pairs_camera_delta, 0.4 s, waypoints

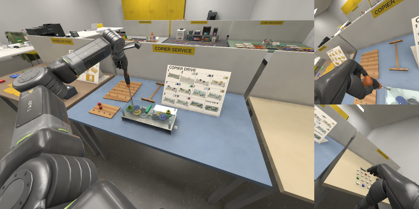R 575 283 212, 26 47 85, 50 -81 30, 96, tips 15 -12 123, 21 106 124, 4 106 125, -13 107 122, -28 104 102. L -185 -185 695, 3 77 63, 21 61 -76, 12, tips 15 -26 124, 16 -61 125, 7 -45 62, -11 -43 56, -22 -42 51. Base. Head 37 38. Camera 590, -2 -77 -64

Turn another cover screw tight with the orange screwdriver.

R: position x=+0 y=+0 z=+0 rotation rx=+0.0 ry=+0.2 rz=-0.1 thumb thumb_x=+0 thumb_y=+0 thumb_z=+0 ring ring_x=+0 ring_y=+0 ring_z=+0 | L: position x=+3 y=+0 z=+1 rotation rx=+1.5 ry=+25.8 rz=+21.2 grip=-12 thumb thumb_x=+1 thumb_y=-10 thumb_z=-2 index index_x=+1 index_y=+10 index_z=-3 middle middle_x=+0 middle_y=+0 middle_z=+1 ring ring_x=+1 ring_y=+0 ring_z=+1 little little_x=+1 little_y=+1 little_z=+0 | base forward=+0 left=+0 turn_left=+0.0
